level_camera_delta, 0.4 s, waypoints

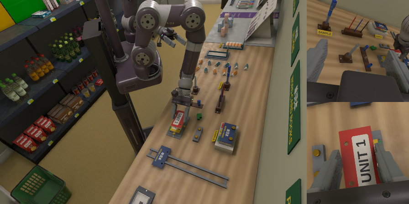R 7 724 580, -28 78 -55, -89 0 45, 53. L 62 555 1021, 59 29 -75, -68 -33 -66, 94. Base. Camera 813, -12 71 70, 98 17 0

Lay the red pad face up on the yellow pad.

R490536514501501500492 L500500500 B500500500
